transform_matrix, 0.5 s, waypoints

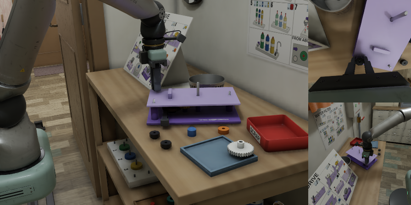R 487 27 882, 0 0 -100, -9 -100 0, 25. Base. Camera 128 -935 1214, 32 88 -35, 93 -36 -5
matrix: 0.996 -0.091 0.002 0.487 -0.091 -0.996 -0.005 0.027 0.002 0.004 -1.000 0.882; gripper: 0.025
base: 0.000 0.000 0.000

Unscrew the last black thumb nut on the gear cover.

matrix: 0.996 -0.092 0.001 0.486 -0.092 -0.996 -0.002 0.027 0.002 0.002 -1.000 0.882; gripper: 0.036
